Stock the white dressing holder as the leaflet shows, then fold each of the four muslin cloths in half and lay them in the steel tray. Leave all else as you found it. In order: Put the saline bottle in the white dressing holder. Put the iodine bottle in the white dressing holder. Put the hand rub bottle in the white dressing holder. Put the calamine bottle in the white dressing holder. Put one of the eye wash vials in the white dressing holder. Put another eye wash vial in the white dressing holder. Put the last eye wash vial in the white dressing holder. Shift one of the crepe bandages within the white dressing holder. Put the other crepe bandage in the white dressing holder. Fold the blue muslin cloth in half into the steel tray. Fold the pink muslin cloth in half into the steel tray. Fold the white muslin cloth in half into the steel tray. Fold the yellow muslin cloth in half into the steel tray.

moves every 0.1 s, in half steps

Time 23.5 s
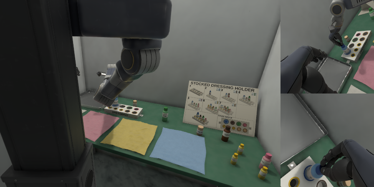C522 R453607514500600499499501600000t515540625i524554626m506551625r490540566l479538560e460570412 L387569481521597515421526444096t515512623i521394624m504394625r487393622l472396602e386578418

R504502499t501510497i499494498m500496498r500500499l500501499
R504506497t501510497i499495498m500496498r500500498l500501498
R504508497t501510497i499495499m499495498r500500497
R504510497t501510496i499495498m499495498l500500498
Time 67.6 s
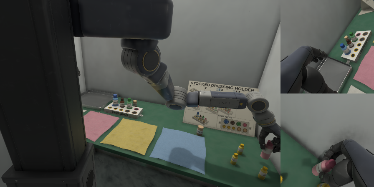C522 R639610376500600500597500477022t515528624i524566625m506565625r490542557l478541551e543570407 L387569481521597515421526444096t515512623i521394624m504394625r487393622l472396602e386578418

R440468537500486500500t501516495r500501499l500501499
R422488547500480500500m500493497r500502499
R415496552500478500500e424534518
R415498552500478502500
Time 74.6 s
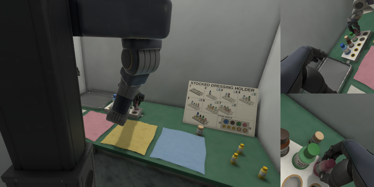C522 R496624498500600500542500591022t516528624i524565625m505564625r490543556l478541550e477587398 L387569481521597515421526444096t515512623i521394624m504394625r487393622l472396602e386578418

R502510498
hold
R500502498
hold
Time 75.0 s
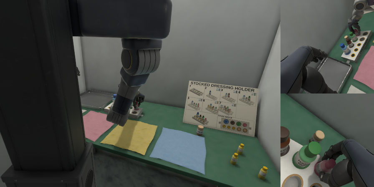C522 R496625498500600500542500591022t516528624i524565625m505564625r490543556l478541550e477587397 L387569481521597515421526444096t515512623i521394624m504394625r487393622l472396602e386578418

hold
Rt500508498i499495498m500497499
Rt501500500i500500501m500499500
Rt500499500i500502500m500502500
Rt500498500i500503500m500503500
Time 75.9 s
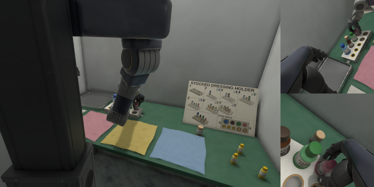C522 R496626498500600500542500591041t516518624i524575626m505575625r490541559l478540553e477588397 L387569481521597515421526444096t515512623i521394624m504394625r487393622l472396602e386578418

Rm501503500r500499503l500500504
Rr500501504l500500502
Rr500501503l500500502
Rr500501503
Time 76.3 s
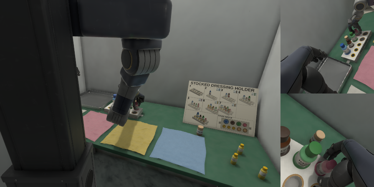C522 R496626498500600500542500591044t515517624i524576626m506576625r490542563l478540557e477588397 L387569481521597515421526444096t515512623i521394624m504394625r487393622l472396602e386578418

Rr500500502
Rl501500502
Rr500499501
R502486498t500503500i500498500m500499500r500499501 L503498495
R501460496t500508499i500495499m500497499r500499500l500500499 L506498491
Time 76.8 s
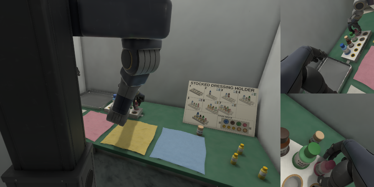C522 R496623498500600500542500591042t515519624i524575626m506576625r490541565l479540559e477587397 L387569481521597515421526444096t515512623i521394624m504394625r487393622l472396602e386578418

R501442496t500503500i500498500m500499500r500499501l500499501 L508498488
R503438493t500499500i500501500m500499501e483486516 L508498488
R512444479500504500500i500502500m500500501 L508500488
R528456458500510500500 L510500488500498500500e498508490
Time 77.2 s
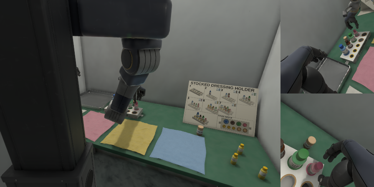C522 R498611495500600500544500590040t515520624i524574625m506575625r490540566l478539560e474586399 L388569478521597515422526444096t515512623i521394624m504394625r487393622l472396602e387579417

R542470438500518500500 L510498488e496508491
R552484424500522500500 L508498488e498506492
R556494417498522500500 L508498488e501504494
R558496417498522500500 L508498488e501504494
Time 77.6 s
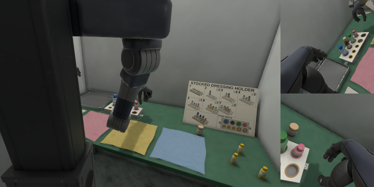C522 R509608479500600500558500582040t515519624i524574625m506575625r490540566l478539560e478590390 L390569476521597515422526443096t515512623i521394624m504394625r487393622l472396602e386581415

R559496419500522500500 L508498490e501504494
R559496419500522500500 L508500488e501506494
R559496419498524500500 L508500488500498500500e501506494
R557496419498524500500 L508498488
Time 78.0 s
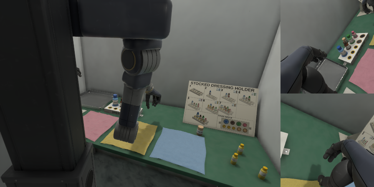C522 R522607461500600501571500570040t515519624i524574625m506575625r490540566l478539560e487595378 L392569474521597515422526443096t515512623i521394624m504394625r487393622l472396602e387582413

R557496419500522500500 L508498488
R558498417500522500500 L508500488
R561498420498522500500 L508498488
R566500425498522500500 L508498488
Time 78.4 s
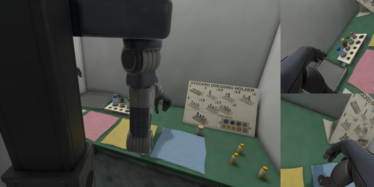C522 R535606444500600501582500558040t515519624i524574625m506575625r490540566l478539560e501596363 L393569472521597515422526442096t515512623i521394624m504394625r487393622l472396602e387583412

R567502429500522500500 L508500490e496506491
R569502431500520500500 L508500490500498500500e491506487
R571502430498520500500 L506498489e493506487
R574504432498520500500 L505498487e494506489
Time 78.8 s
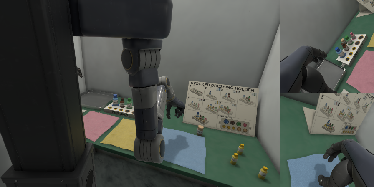C522 R551607429500600500590500544040t515519624i524574625m506575625r490540566l478539560e510592350 L395569470521597515423526442096t515512623i521394624m504394625r487393622l472396602e386584409

R572504432500520498500 L506500489e494506489
R572504432500520498500 L508500488e494506489
R572502432500520500500 L506498489e494506489
R572504432500520500500 L506498489e494504491
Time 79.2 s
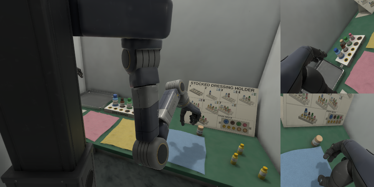C522 R567608414500600500596500530040t515519624i524574625m506575625r490540566l478539560e510590343 L397569468521597515423526442096t515512623i521394624m504394625r487393622l472396602e385586407

R574504432500520500500 L506500489e494506489
R572502432500520500500 L508500488e494506489
R572502432500520498500 L508498488500498500500e494504489
R572504434500520498500 L506498489e494504489
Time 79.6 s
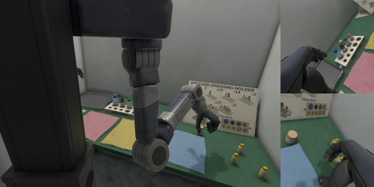C522 R583609399500600500599500514040t515519624i524574625m506575625r490540566l478539560e509589341 L398569466521597515424526441096t515512623i521394624m504394625r487393622l472396602e383587405

R572504434500522500500 L506500489e494504489
R572502432500522500500 L506500489e494504491
R574502432500520498500 L506500489e494504491
R574504432500520498500 L506498489e494504491
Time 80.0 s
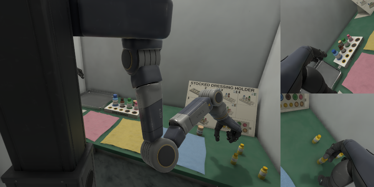C522 R600610385500600500600500499040t515519624i524574625m506575625r490540566l478539560e515587339 L400569464521597515423526441096t515512623i521394624m504394625r487393622l472396602e382588402

R575506436500520498500 L508498488e496504491
R575508440500518498500 L508500488500498500500
R578512443500518498500 L506500489
R581514445500518500500 L506498489
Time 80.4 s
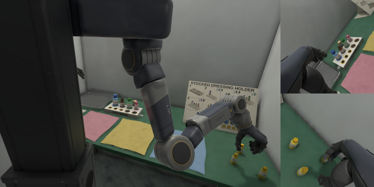C522 R617612372500600500599500484040t515519624i524574625m506575625r490540566l478539560e525582335 L401569462520597516424526440096t515512623i521394624m504394625r487393622l472396602e382588401

R577518447500516500500 L506500489
R572524453500514498500 L506500489
R556528462500512498500 L506500489
R529532480 L506500489
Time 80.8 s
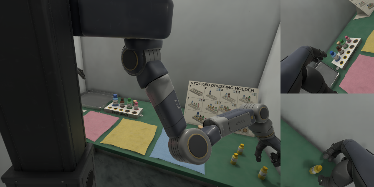C522 R631618363499600500597501475040t515519624i524574625m506575625r490540566l478539560e535576335 L403569460520597516424526440096t515512623i521394624m504394625r487393622l472396602e383589399

R509526492 L502500491
R499512496
R498502498 L497498496
hold
hold
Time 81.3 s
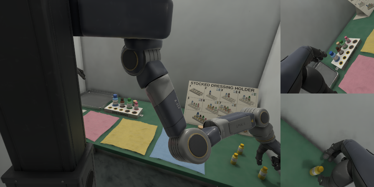C522 R632621363500600500597500475040t515519624i524574625m506575625r490540566l478539560e535576335 L404569459520597516424526440096t515512623i521394624m504394625r487393622l472396602e383589399

hold
R498498498
R496498499 L495500497
R496498499
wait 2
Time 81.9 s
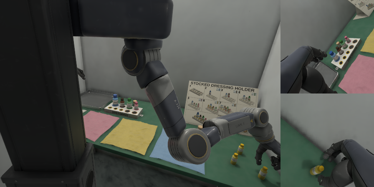C522 R631621363500600500597500475040t515519624i524574625m506575625r490540566l478539560e535576335 L403569459520597516424526440096t515512623i521394624m504394625r487393622l472396602e383589399

R498510498t500505500i500496500m500495500
R498520498
R497524496i500496500
R497522496t500504499m500498499r500500499l500501499 L498498498
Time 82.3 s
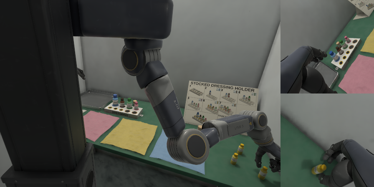C522 R631624363500600500597500475031t515524624i524571625m506570625r490540566l478539560e534577336 L403569459520597516424526440096t515512623i521394624m504394625r487393622l472396602e383589399

R498514498t500501500m500499500r500501500l500501500
R498504498t500504499i500498499m500497499r500500499l501500499
Rt500498500i500501500m500501500r500500501l501500500
Ri500500501m500501500
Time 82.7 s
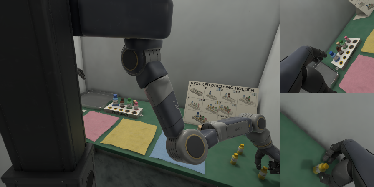C522 R631626363500600500597500475028t515526624i524570625m506569625r490540566l479539559e534578336 L403569459520597516424526440096t515512623i521394624m504394625r487393622l472396602e383589399

Rt500501501i500498501m500497501
Ri500495500
Rt500503501i500494500m500495500
Rt500504500i500494500m500494500
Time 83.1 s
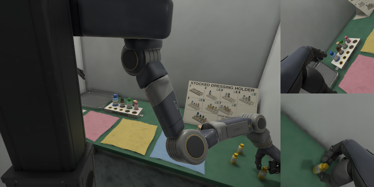C522 R631626363500600500597500475022t515527625i524564626m506564625r490540566l479539559e534578336 L403569459520597516424526440096t515512623i521394624m504394625r487393622l472396602e383589399

Rt499505500i500494500m500494500
Rt500505500i500494500m500495500
Rt500505500i500494500m500494500
Rt500505500i500494500m500494500
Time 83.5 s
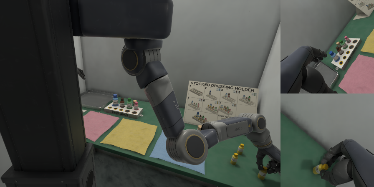C522 R631626363500600500597500475010t515532625i524558626m506558626r490540566l479539559e534578336 L403569459520597516424526440096t515512623i521394624m504394625r487393622l472396602e383589399

Rt500501500i500493500m500499500
Rt500505498i499497499m500498498r500500499
Rt501510496i499497497m500496497r500500497l500500498
hold
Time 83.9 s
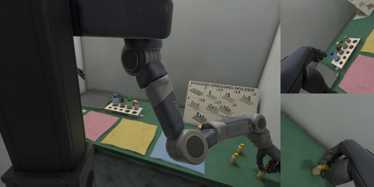C522 R631626363500600500597500475008t515534624i524556626m507557625r490540565l479539558e534578336 L403569459520597516424526440096t515512623i521394624m504394625r487393622l472396602e383589399

Ri499496498r500500497l500500497
Rt501508498r500500497
Rr500500497l501501498
Rr500500497l501501498
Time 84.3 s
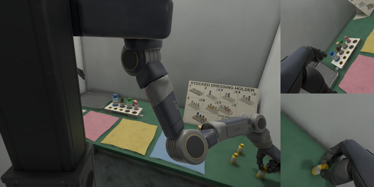C522 R631626363500600500597500475008t515534624i524557625m507557625r490540561l479540555e534578336 L403569459520597516424526440096t515512623i521394624m504394625r487393622l472396602e383589399

hold
R498496498t501507498r500500497l500500498
R498480498
R498462498r500501498l500500498
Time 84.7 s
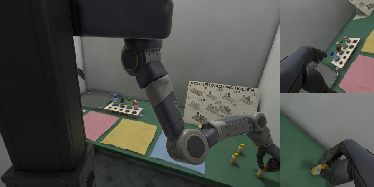C522 R631624363500600500597500475008t515534624i524557626m507557625r490540558l479540553e534577336 L403569459520597516424526440096t515512623i521394624m504394625r487393622l472396602e383589399

R498452498
R496450499
R493452504r499501499l500501499
R484454509500498500500
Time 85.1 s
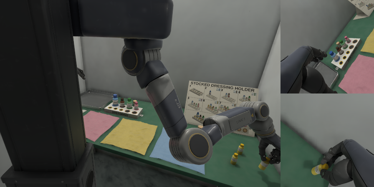C522 R630613364500600500597500475008t515534624i524557626m507557625r490541557l479541552e535575334 L403568459520597516424526440096t515512623i521394624m504394625r487393622l472396602e383589399

R468452523500496500500
R455456532500494500500t502507498r500502499e486510501
R468474521
Rt502509498i499494498m499495498
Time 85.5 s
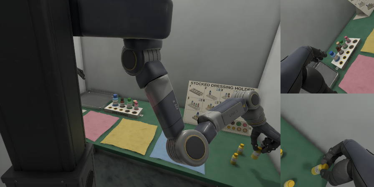C522 R623606369500600500598499478008t516534624i524557626m507556625r490543556l478541551e533576333 L403569459520597516424526440096t515512623i521394624m504394625r487393622l472396602e383589399

Rt501508498i499495498m499496498
Rt501507498
R500498498m500498499
hold
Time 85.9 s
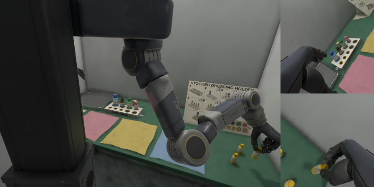C522 R623606368500600500598500478007t516534624i524557625m506556625r490543556l478541551e533576333 L403568459520597516424526440096t515512623i521394624m504394625r487393622l472396602e383589399

B501504500
B505515500
B511530500
L488502500500498498500 B516542500
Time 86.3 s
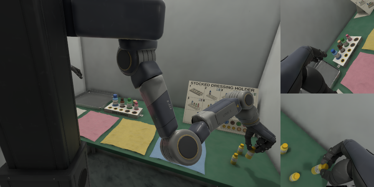C522 R616607371499600500598501478007t516534624i524557625m506556625r490543556l478541551e527576335 L396568461520597516424525440096t515512623i521394624m504394625r487393622l472396602e376589401

B517547500
B516546500
B514538500
B509525500
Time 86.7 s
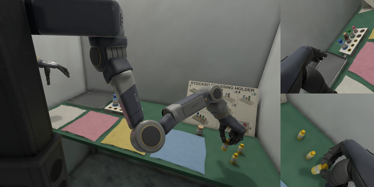C522 R594605379501600500598499478007t516534624i524557625m506556625r490543556l478541551e507576342 L374569469521596516425526440096t515512623i521394624m504394625r487393622l472396602e357589408

hold
hold
hold
hold
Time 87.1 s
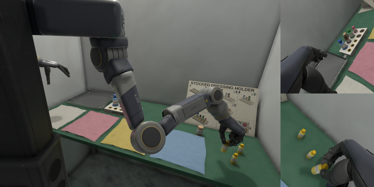C522 R596607378500600500598500478007t516534624i524557625m506556625r490543556l478541551e505576343 L376568468520597516424526440096t515512623i521394624m504394625r487393622l472396602e355590409

hold
hold
hold
hold
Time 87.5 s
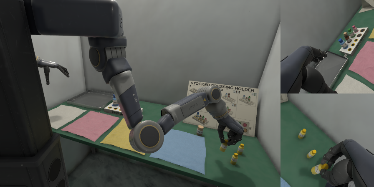C522 R595606379500600500598500478007t516534624i524557625m506556625r490543556l478541551e505576343 L375569469521597516425526440096t515512623i521394624m504394625r487393622l472396602e355589409

hold
hold
R468500525500496500500
R439500549500492500500
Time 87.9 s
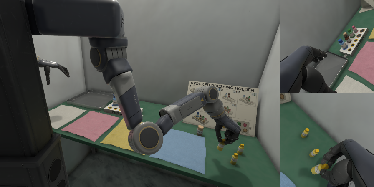C522 R591607382500600500598500480007t516534624i524557625m506556625r490543556l478541551e504577344 L375568468520597516424526440096t515512623i521394624m504394625r487393622l472396602e355589409

R429502560500492500500
R430502557500492500500t500509498i498493498
R430502557500490500500t500507498i498494498m500499500
R430502557500490500500
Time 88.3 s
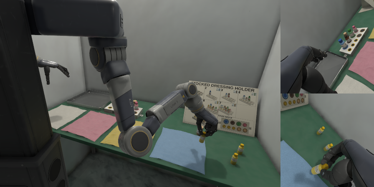C522 R576607396501600500599499487007t515534624i524557626m506556625r490543556l478541551e497583347 L375568469520597516424526440096t515512623i521394624m504394625r487393622l472396602e355589409

R430504559500490502500
R432504559500490502500
R432502557500492500500
R430502557500492500500
